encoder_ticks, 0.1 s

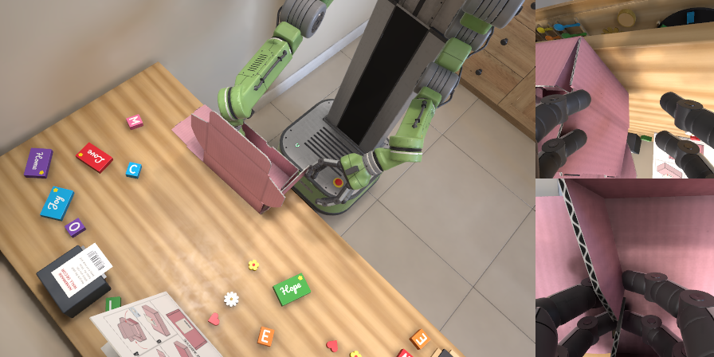R joints -12 45 24 15 27 -103 -48, 656 -96 15, 1 -9 -100, -4 100 -9, 0, tips 19 -9 145, 18 4 144, -18 2 143, -18 -11 145. L joints 15 -25 62 70 61 -89 -94, 580 188 93, 61 -41 -68, 37 91 -21, 55, tips 18 36 146, 18 -35 147, -18 -41 146, -18 35 146. Torso joints 704. Base. Camera 1129 355 1140, -40 -24 -89, -70 70 13
1911,2564,2326,2218,2360,872,1504,0,19,-9,145,18,4,144,-18,2,143,-18,-11,145,2215,1762,2757,2848,2739,1034,973,55,18,36,146,18,-35,147,-18,-41,146,-18,35,146,704,0,0,2048

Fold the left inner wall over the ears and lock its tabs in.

1913,2573,2289,2220,2352,905,1488,0,18,15,132,18,-26,125,-18,-23,127,-18,19,128,2187,1835,2794,2746,2751,935,1123,55,18,36,146,18,-36,146,-18,-38,147,-18,35,146,703,0,0,2048
